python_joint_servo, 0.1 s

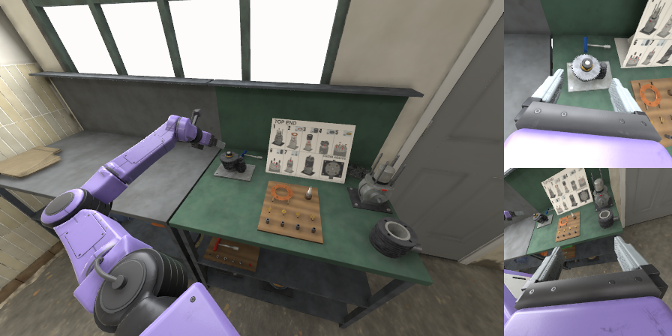R joints 145 111 96 139 97 95 -10, 314 -277 397, 66 56 -50, 53 -82 -21, 94. L joints 104 106 91 100 62 66 -8, 487 643 234, 73 21 -65, 27 -96 0, 85. Torso joints 679. Head 43 38. Camera 113 59 609, 58 54 -61, 68 -73 0
right.servo_j([2.537, 1.937, 1.683, 2.434, 1.692, 1.665, -0.177])
right.gripper.move(0.094)
left.servo_j([1.824, 1.856, 1.587, 1.740, 1.088, 1.156, -0.137])
left.gripper.move(0.085)
torso.move(0.679)
head.move(0.749, 0.655)

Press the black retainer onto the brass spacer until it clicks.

right.servo_j([2.536, 1.936, 1.682, 2.433, 1.692, 1.664, -0.177])
left.servo_j([1.827, 1.866, 1.600, 1.751, 1.088, 1.180, -0.148])
head.move(0.747, 0.655)
